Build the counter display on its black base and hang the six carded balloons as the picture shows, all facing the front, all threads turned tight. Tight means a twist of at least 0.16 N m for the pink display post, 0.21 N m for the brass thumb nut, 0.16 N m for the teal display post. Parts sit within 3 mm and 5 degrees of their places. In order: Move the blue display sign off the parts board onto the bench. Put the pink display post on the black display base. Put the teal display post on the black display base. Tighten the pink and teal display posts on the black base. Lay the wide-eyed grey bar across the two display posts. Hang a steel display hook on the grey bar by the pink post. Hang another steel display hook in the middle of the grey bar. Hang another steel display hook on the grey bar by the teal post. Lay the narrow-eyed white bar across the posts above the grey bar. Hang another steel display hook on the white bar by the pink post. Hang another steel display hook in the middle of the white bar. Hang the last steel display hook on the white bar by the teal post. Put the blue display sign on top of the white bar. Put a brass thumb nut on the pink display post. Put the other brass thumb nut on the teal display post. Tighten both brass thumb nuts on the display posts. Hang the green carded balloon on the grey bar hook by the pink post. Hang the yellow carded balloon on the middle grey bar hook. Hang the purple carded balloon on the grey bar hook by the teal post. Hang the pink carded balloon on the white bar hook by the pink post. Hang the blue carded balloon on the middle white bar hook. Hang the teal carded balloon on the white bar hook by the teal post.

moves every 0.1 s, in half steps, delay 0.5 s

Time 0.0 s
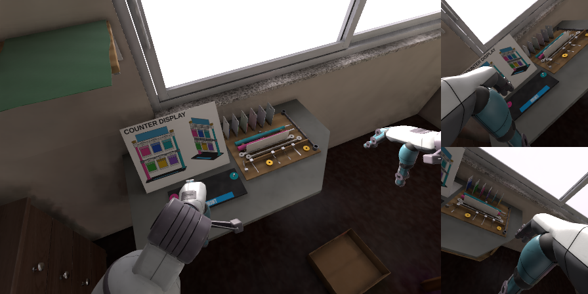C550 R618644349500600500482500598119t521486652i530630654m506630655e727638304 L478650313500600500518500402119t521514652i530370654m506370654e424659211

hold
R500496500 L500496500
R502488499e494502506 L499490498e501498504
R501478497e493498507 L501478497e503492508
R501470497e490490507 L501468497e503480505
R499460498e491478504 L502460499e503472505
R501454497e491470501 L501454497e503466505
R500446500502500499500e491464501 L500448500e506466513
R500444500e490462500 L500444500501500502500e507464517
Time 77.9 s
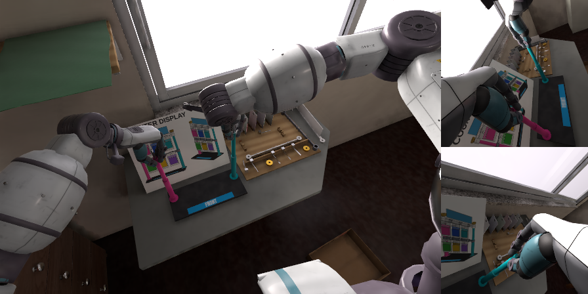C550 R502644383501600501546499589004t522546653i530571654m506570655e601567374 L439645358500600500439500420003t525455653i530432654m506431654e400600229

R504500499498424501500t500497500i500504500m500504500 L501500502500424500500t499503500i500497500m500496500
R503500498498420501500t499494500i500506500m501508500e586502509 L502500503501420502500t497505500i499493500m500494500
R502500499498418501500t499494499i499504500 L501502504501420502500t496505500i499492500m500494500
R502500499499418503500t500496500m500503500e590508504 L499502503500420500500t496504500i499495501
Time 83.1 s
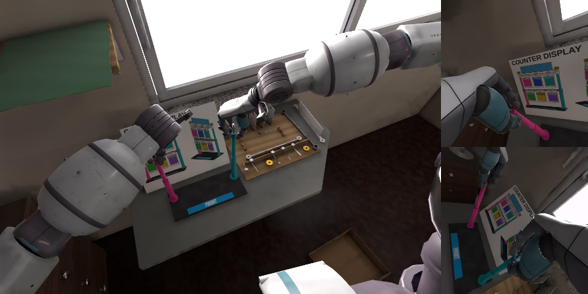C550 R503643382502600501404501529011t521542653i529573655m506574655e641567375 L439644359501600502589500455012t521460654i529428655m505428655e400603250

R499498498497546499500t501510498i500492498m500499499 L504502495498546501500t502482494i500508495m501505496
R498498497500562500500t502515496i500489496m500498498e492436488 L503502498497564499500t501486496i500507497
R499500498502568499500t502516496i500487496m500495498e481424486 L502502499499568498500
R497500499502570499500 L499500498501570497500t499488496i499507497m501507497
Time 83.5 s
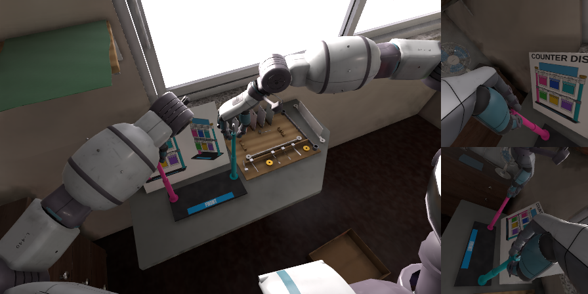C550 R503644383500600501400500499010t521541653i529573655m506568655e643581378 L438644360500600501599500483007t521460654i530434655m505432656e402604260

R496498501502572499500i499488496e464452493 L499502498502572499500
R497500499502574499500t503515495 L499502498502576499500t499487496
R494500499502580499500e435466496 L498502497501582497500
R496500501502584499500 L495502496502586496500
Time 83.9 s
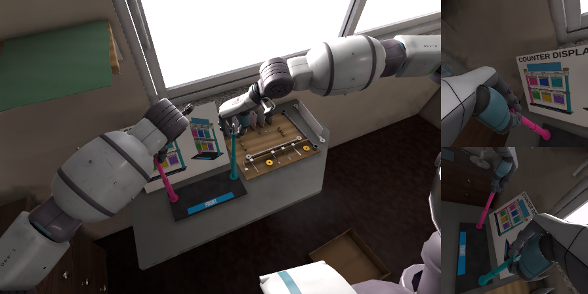C550 R503644382501600500407501537005t520544652i530571655m506567654e642571376 L439644360500600499585500448002t523456653i530436653m506431655e400603249

R496500501503586498500e411470493 L495502496502586496500
R496500501502584496500 L494500499502584496500
R494500502502582496500e406476489 L493500500502582496500
R494500502501580497500 L493500500502580496500
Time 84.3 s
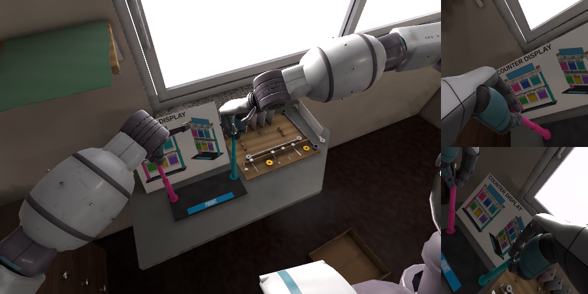C550 R503644382500600499438501579004t520544653i530571655m505566653e633564375 L439644359499600499547499412003t523456653i529436653m506431655e400600233

R496500501501580497500 L493500500501580497500
R497502499499578496500t505515495m501498499e415502488 L493500500501580497500
R497502499501556494500 L494498502501560497500t497487496i500506498
R497500499499528496500
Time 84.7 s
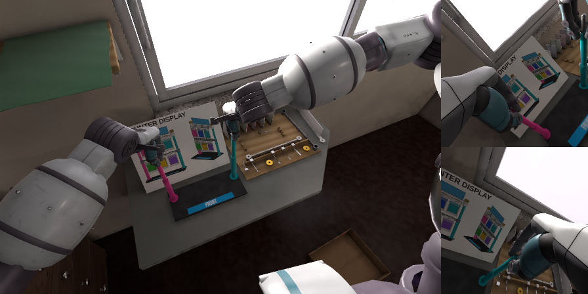C550 R503644383499600500493500600004t520544653i530571655m505566653e616559374 L439644358499600499489499401003t523456653i529436653m506431655e401599225

hold
R499500498499500498500
Rt503511497i499490496m500498499 Lt497489496m500506496
Rt501505499i500495499m500499500 Lt499495498i500503499m500503498
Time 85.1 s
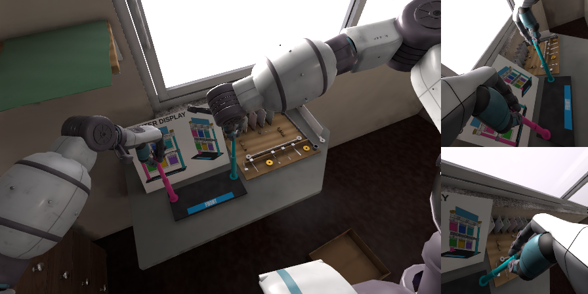C550 R502644383500600500543500590004t520545653i530571655m506566654e601559372 L439645358500600500442500419002t524456653i530435653m506431655e400600229

R499502498t500499500i500499500m500501500 Lt501500500i500499500m500500501
Ri500501500 L497500502t500501500m500499500
R499502498500498500500t500499500 L497500502500498500500i500499500
R497502499500476500500i500501500m500501500 L497500502500478500500t499501500i500499500m500499500
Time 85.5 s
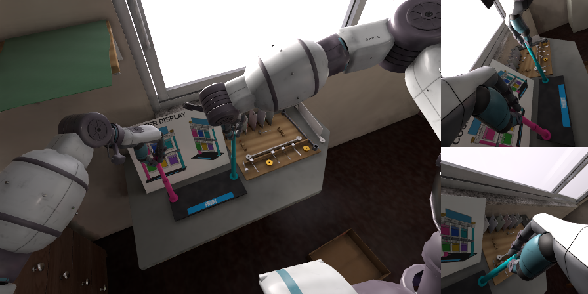C550 R502644383501600500546499589004t521545652i530572655m506566654e600559372 L439645358500600500440500420002t523455653i530435654m506431655e400600229

R499500498500446500500t500498500i500501500m500502500 L498502504500448500500t499502500i500497500m501498500
R501500497498426501500t500495500i500505499m500508500e572496510 L499502503500426500500t499506500i500491500m501493500
R501500497498422501500t501495500m500512500 L499502503500420500500t498506500i499488500m501491499
R500500500498420501500i499503499m500512501e586506509 L499500503501420502500t498503500i499488501m500494500
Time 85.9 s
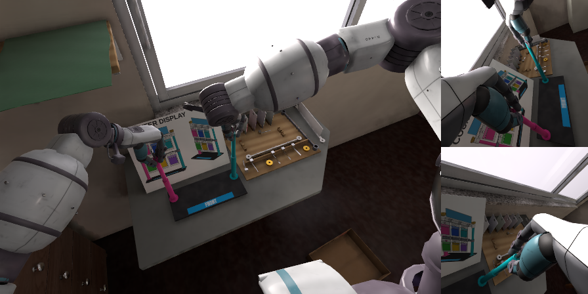C550 R502644383501600500545499589007t520543653i530574656m506568654e600559372 L439644358500600500440500420005t524457653i530434654m505429655e400600229

R501500502498420501500i499500500m500505501 L499502503501420502500i499495501m499499500
R504500502498418504500m500500501e595520508 L502500503501418502500t499499500i500500501
R506500501498414504500i500499500m500497500 L504500502498414501500
R506500501498414504500t500502501i500497500m500498500e583518502 L504498502498414501500t500497500m500503500e493508568
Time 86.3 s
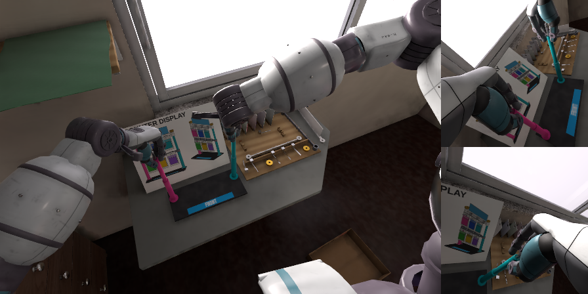C550 R502644382502600500502500600017t520539653i530578655m506575654e612559373 L439645358500600499481499402017t523462653i530426653m506423655e401599225

R504502502497420502500t500503501i500495500m500495500e567514499 L501500502498418504500t500496500i500504500m500506500
R502498503497426502500t500504500i500495500m500495500 L499498503498424504500t500496500i500505500
R501498502497428502500t500506500i500494500m500495500e541530504 L499502503497428502500t500496500i500505500m500506500
R502500503497432502500t500505500i500494500m500495500 L499502503497432502500t500501500i500506500m500506500
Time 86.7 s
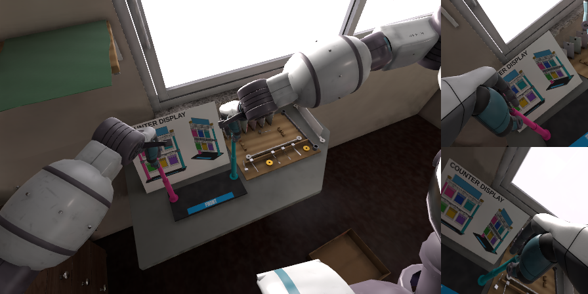C550 R502643382502600501446500584020t521538653i529578655m506579655e629562375 L439644359501600500538500408020t522462653i530422655m505422655e400600229

R502500503497434502500t500505500i500499500m500495500 L501500502497434502500i500506500m500506500
R503502505497436502500t500499500m500495500e517588518 L501500502496434501500i500506500m500506500
R501502504497450502500t500505498i500495498m500499499e508594516 L501500502496450501500i500506500m500500499e511504570
R502504503t500511496i500489497m500498498e501568512 Lt500493498i500503498m501504497
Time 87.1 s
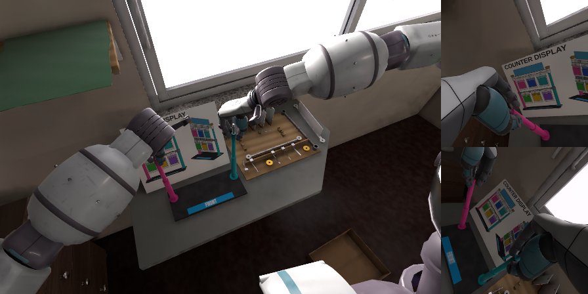C550 R503643382502600501410501543011t521542653i530573655m506573655e640566375 L439644359501600501581500442012t521459653i530426655m505428655e400602245

R500502500497512499500t500518494i500486496m500498498e506512501 L504500499496512501500t501487497i500506497m501506497
R499500498499544498500t500518494m500497498 L504502495496544501500t502483495i500507496m501508497
R499500498500564500500e495436489 L502502496498562501500m501508496
R497500499500570500500e487426487 L501502497500568500500t500488497m501509496
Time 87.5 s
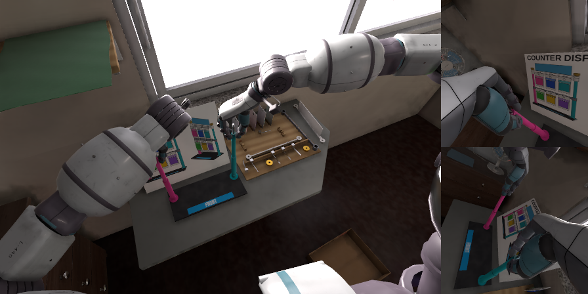C550 R503643382500600501400500501008t522543654i530572655m506569655e643580378 L438644360501600502598500481008t521461653i530433655m505431656e401604259

R498500501502572499500 L501502497501572497500t498487496
R497500502502572499500t504517495 L499502498501574497500
R498500501502576499500e452466496 L499504496501576497500
R497500502502582499500 L498502497501582497500
